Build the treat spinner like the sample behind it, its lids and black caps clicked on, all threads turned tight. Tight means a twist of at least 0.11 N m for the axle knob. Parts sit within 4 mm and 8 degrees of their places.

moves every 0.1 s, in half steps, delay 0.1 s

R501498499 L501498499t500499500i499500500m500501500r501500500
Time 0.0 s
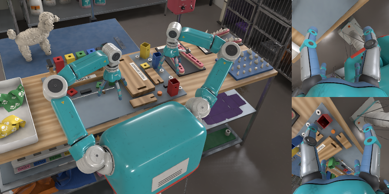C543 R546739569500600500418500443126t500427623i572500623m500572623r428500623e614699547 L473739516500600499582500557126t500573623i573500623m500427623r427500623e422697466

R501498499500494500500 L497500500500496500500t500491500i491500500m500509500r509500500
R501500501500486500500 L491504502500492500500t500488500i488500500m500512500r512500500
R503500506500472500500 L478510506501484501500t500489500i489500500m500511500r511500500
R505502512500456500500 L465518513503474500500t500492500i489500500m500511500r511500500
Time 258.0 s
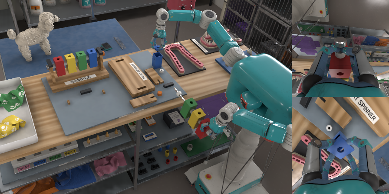C543 R535768655494598481457515589043t500473622i528500622m500529622r472500622e611722672 L599780487485596523478520405036t500510621i510500623m500460622r460500622e659712428

Ri456502467m501455467r544502468 Lt502478485i462508463m509541479r542505477
Ri456502467m501455467r544502468 Lt502478485i462508463m509541479r542505477
Ri456502467m501455467r544502468 Lt502478485i462508463m509541479r542505477
R503500500i456502467m501455467r544502468 Lt502478485i462508463m509541479r542505477
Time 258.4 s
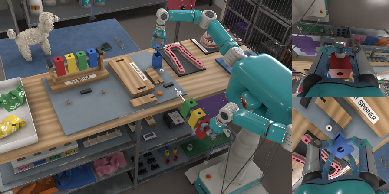C543 R535768655494598481457515589043t500473622i528500622m500529622r472500622e611722672 L599780487485596523478520405036t500510621i510500623m500460622r460500622e659712428

R503506500i456502467m501455467r544502468 Lt502478485i462508463m509541479r542505477
R504514502i456502467m501455467r544502468 Lt502478485i462508463m509541479r542505477
R507520502i456502467m501455467r544502468 Lt502478485i462508463m509541479r542505477
R507522502i456502467m501455467r544502468 Lt502478485i462508463m509541479r542505477
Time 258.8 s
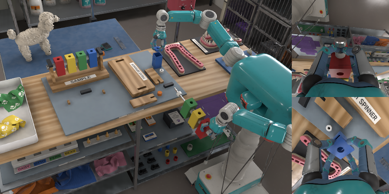C543 R535772655494598481457515589043t500473622i528500622m500529622r472500622e611722672 L599780487485596523478520405036t500510621i510500623m500460622r460500622e659712428

R506522500i456502467m501455467r544502468 Lt502478485i462508463m509541479r542505477
R504518499i456502467m501455467r544502468 Lt502478485i462508463m509541479r542505477
R504512502500500503500i456502467m501455467r544502468 Lt502478485i462508463m509541479r542505477
R504510502i456502467m501455467r544502468 Lt502478485i462508463m509541479r542505477
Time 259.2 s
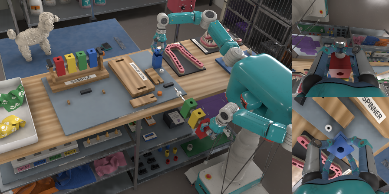C543 R536776655493598481457514589043t500473622i528500622m500529622r472500622e612723673 L599780487485596523478520405036t500510621i510500623m500460622r460500622e659712428

R503510500i456502467m501455467r544502468 Lt502478485i462508463m509541479r542505477
R501506501i456502467m501455467r544502468 Lt502478485i462508463m509541479r542505477
R503502503i456502467m501455467r544502468 Lt502478485i462508463m509541479r542505477
R504500507t500532481i456502467m501455467r544502468 Lt502478485i462508463m509541479r542505477
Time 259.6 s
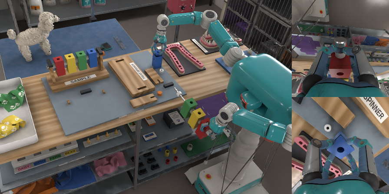C543 R536778655493598481457514589043t500473622i528500622m500529622r472500622e613723673 L599780487485596523478520405036t500510621i510500623m500460622r460500622e659712428

R505498512i456502467m501455467r544503468 Lt502478485i462508463m509541479r542505477
R505498509507502496500i456502467m501455467r544503468 Lt502478485i462508463m509541479r542505477
R503500500519502494500i456502467m501455467r544503468 Lt502478485i462508463m509541479r542505477
R499502493524500491500i456502467m501455467r544503468 Lt502478485i462508463m509541479r542505477
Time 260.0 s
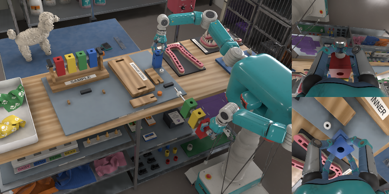C543 R536779657495599487458510590043t500473622i528500622m500529622r472500622e612723672 L599780487485596523478520405036t500510621i510500623m500460622r460500622e659712428

R499504493526500490500i456502467m501455467r544503468 Lt502478485i462508463m509541479r542505477
R500504497519500494500i456502467m501455467r544503468 Lt502478485i462508463m509541479r542505477
R500502497509500498500i456502467m501455467r544503468 Lt502478485i462508463m509541479r542505477
R500502497i456503467m501455467r544503468 Lt502478485i462508463m509541479r542505477
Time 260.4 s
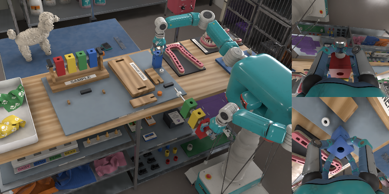C543 R536780656500600500458500591043t500473622i528500622m500529622r472500622e608722670 L599780487485596523478520405036t500510621i510500623m500460622r460500622e659712428

R500502497i456503467m501455467r544503468 Lt502478485i462508463m509541479r542505477
R500502497i456503467m501455467r544503468 Lt502478485i462508463m509541479r542505477
Ri456503467m501455467r544503468 Lt502478485i462508463m509541479r542505477
Ri456503467r544503468 Lt502478485i462508463m509541479r542505477
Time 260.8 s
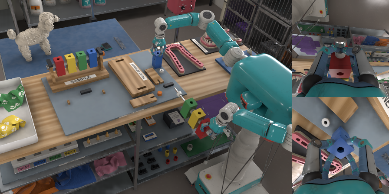C543 R536780655500600501458499591043t500473622i528500622m500529622r472500622e607722670 L599780487485596523478520405036t500510621i510500623m500460622r460500622e659712428

Ri456503467r544503468 Lt502478485i462508463m509541479r542505477
Ri456503467r544503468 Lt502478485i462508463m509541479r542505477
Ri456503467r544503468 Lt502478485i462508463m509541479r542505477
Ri456503467r544503468 Lt502478485i462508463m509541479r542505477
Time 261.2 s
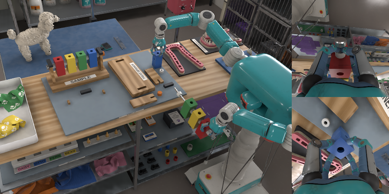C543 R536780655500600501458499591043t500473622i528500622m500529622r472500622e607722670 L599780487485596523478520405036t500510621i510500623m500460622r460500622e659712428

Ri456503467r544503468 Lt502478485i462508463m509541479r542505477
Ri456503467r544503468 Lt502478485i462508463m509541479r542505477
R501506501i456503467r544503468 Lt502478485i462508463m509541479r542505477
R501508501i456503466m501455466r544503468 Lt502478485i462508463m509541479r542505477
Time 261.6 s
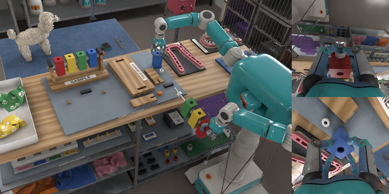C543 R536780655500600501458499591043t500473622i528500622m500529622r472500622e607722670 L599780487485596523478520405036t500510621i510500623m500460622r460500622e659712428

R501512501i456503467r544503468 Lt502478485i462508463m509541479r542505477
R501518501i456503467r544503468 Lt502478485i462508463m509541479r542505477
R503522500i456503467m501455467r544503468 Lt502478485i462508463m509541479r542505477
R501524501t500533479i456500468m500455468 Lt502478485i462508463m509541479r542505477
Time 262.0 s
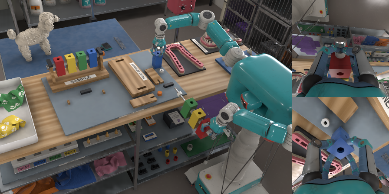C543 R536781655499600500458499591043t500473622i528500622m500529622r472500622e607722670 L599780487485596523477520405036t500510621i510500623m500460622r460500622e659712428

R501528501 Lt502478485i462508463m509541479r542505477
R500534500 Lt502478485i462508463m509541479r542505477
R501538501 Lt502478485i462508463m509541479r542505477
R501542501 Lt502478485i462508463m509541479r542505477
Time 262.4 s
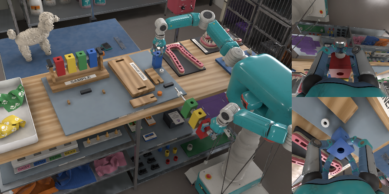C543 R536781655498600500458499591043t500473621i528500622m500529622r472500621e607722670 L599780486485596523477520405036t500510621i510500623m500460622r460500622e659712428

R501546501 Lt502478485i462508463m509541479r542505477
R496502504500500500500 L496500504500500500500t502478485i462508463m509541479r542505477
R496504504 Lt502478485i462508463m509541479r542505477
L497494503t502478485i462508463m509541479r542505477
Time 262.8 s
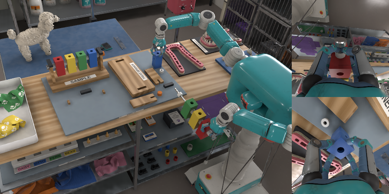C543 R535781655498600500459499591043t500473621i528500622m500529622r472500621e608722670 L599781487486597522478519404036t500510621i510500623m500460622r460500622e659712428

Lt502478485i462508463m509541479r542505477
R499508501 Lt502478485i462508463m509541479r542505477
Lt502478485i462508463m509541479r542505477
Lt502478485i462508463m509541479r542505477
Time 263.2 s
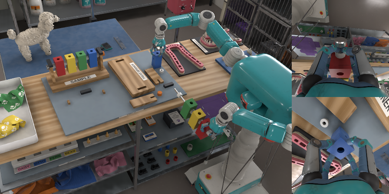C543 R535781655498600501459499591043t500473621i528500622m500529622r472500621e607722670 L599780487486596522478519404036t500510621i510500623m500460622r460500622e659712428

Lt502478485i462508463m509541479r542505477
Lt502478485i462508463m509541479r542505477
Lt502478485i462508463m509541479r542505477
Lt502478485i462508463m509541479r542505477
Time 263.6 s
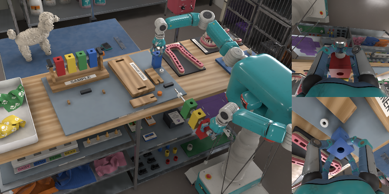C543 R535781655498600501459499591043t500473621i528500622m500529622r472500621e607722670 L599780487486596522478519404036t500510621i510500623m500460622r460500622e659712428

Lt502478485i462508463m509541479r542505477
Lt502478485i462508463m509541479r542505477
Lt502478485i462508463m509541479r542505477
Lt502478485i462508463m509541479r542505477
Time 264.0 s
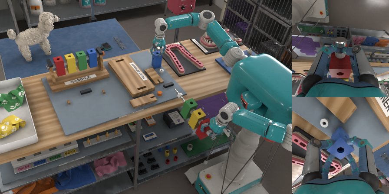C543 R535781655498600501459499591043t500473621i528500622m500529622r472500621e607722670 L599780487486596522478519404036t500510621i510500623m500460622r460500622e659712428

Lt502478485i462508463m509541479r542505477
Lt502478485i462508463m509541479r542505477
Lt502478485i462508463m509541479r542505477
Lt502478485i462508463m509541479r542505477
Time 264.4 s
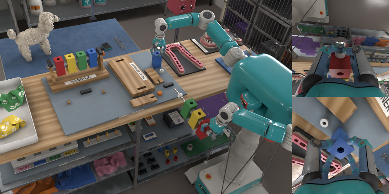C543 R535781655498600501459499591043t500473621i528500622m500529622r472500621e607722670 L599780487486596522478519404036t500510621i510500623m500460622r460500622e659712428

Lt502478485i462508463m509541479r542505477
Lt502478485i462508463m509541479r542505477
R501504501 L499494501t502478485i462508463m509541479r542505477
R501496501 L499494501506500503500t502478485i462508463m509541479r542505477
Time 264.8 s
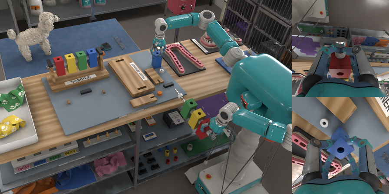C543 R535781655498600501459499591043t500473621i528500622m500529622r472500621e608722670 L599780487486596522478519404036t500510621i510500623m500460622r460500622e659712428

R500484500 L499492501t502478485i462508463m509541479r542505477
R502466496500498500500 L500492500506500503500t502478485i462508463m509541479r542505477
R507454478500488500500 Lt502478485i462508463m509541479r542505477
R511452455501474501500 Lt502478485i462508463m509541479r542505477
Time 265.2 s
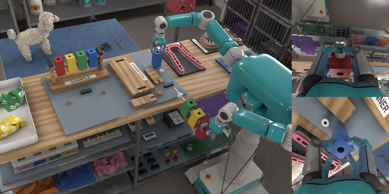C543 R536775653498600501455499589043t500473621i528500622m500529622r472500621e608722670 L598780487485596524477520405036t500510621i510500623m500460622r460500622e659712428

R512458421504456502500 Lt502478485i462508463m509541479r542505477
R518464392507442502500 L503496500t502478485i462508463m509541479r542505477
R522468375508432500500 Lt502478485i462508463m509541479r542505477
R523470368507428499500 Lt502478485i462508463m509541479r542505477
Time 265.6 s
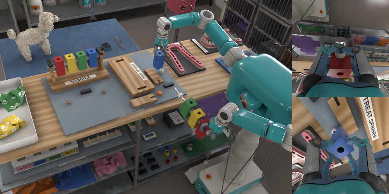C543 R539768632496600505423494564043t500473621i528500622m500529622r472500622e603720667 L598780487485596523477520405036t500510621i510500623m500460622r460500622e659712428

R523470365507426499500 Lt502478485i462508463m509541479r542505477
R524470362509426498500e445476445 Lt502478485i462508463m509541479r542505477
R524470362509428498500e441472432 Lt502478485i462508463m509541479r542505477
R523470365509428498500e440474422 Lt502478485i462508463m509541479r542505477
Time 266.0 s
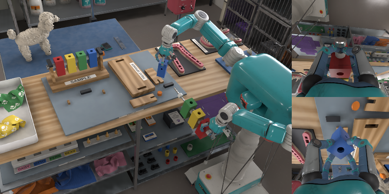C543 R544762602494599509401493513043t500473621i528500622m500529622r472500621e591716655 L598780487485596523477520405036t500510621i510500623m500460622r460500622e659712428

R525472367510426496500e441476411 Lt502478485i462508463m509541479r542505477
R525472367510428493500e444478400 Lt502478485i462508463m509541479r542505477
R523476379509438495500e455482403 Lt502478485i462508463m509541479r542505477
R522480399507450496500e469484415 Lt502478485i462508463m509541479r542505477
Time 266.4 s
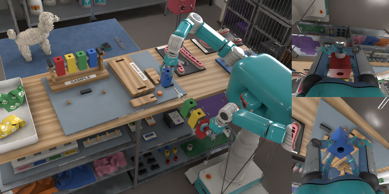C543 R548757576493599513406497465043t500473621i528500622m500529622r472500622e582712640 L598780487485596523477520405036t500510621i510500623m500460622r460500622e659712428

R519486432503468497500 Lt502478485i462508463m509541479r542505477
R515492462501484499500 Lt502478485i462508463m509541479r542505477
R508496485 Lt502478485i462508463m509541479r542505477
R504496496 Lt502478485i462508463m509541479r542505477
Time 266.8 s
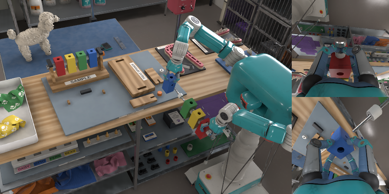C543 R551755563492599514416500446043t500473621i528500622m500529622r472500622e577709625 L598780487485596523477520405036t500510621i510500623m500460622r460500622e659712428

Lt502478485i462508463m509541479r542505477
Lt502478485i462508463m509541479r542505477
Lt502478485i462508463m509541479r542505477
Lt502478485i462508463m509541479r542505477
